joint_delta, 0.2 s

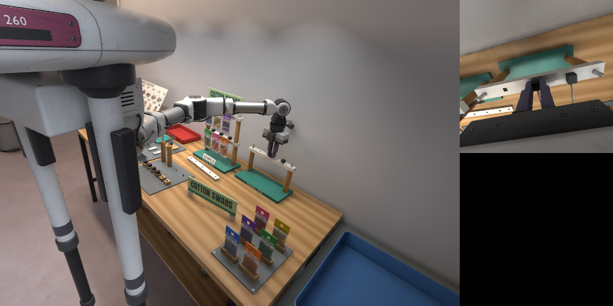R joints -8 91 87 67 90 94 139, 815 -276 948, -1 0 -100, -31 -95 0, 15. Torso joints 660. Base. Camera -124 -494 1404, 81 37 -45, 46 -88 10

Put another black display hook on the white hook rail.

R500499500500500499500515 B500500500
